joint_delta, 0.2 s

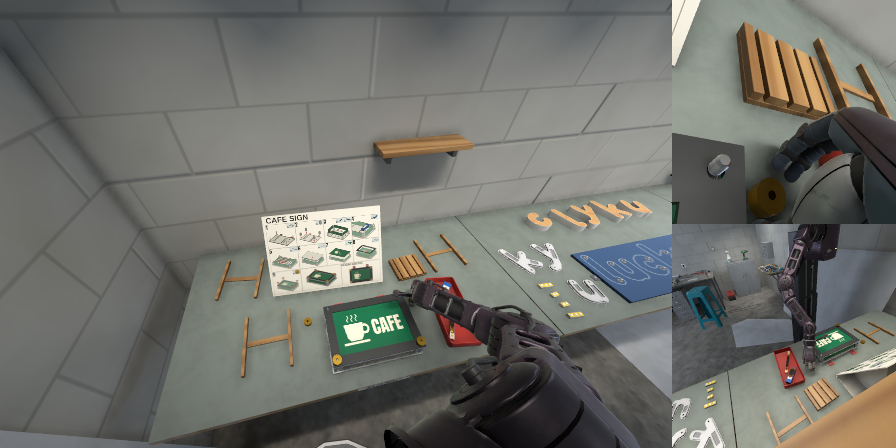R joints 8 52 -37 63 13 -36 83, 392 -494 841, 0 0 -100, 65 -76 0, 37, tips 12 14 104, 20 65 105, 5 64 105, -8 34 55, -18 33 50. Torso joints 877. Base. Head -28 42. Camera 124 -43 1605, 66 -34 -67, -47 -89 0

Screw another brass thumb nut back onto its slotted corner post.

R506486499475492514498501t500500500i500500500m500500500r500500500l500500500
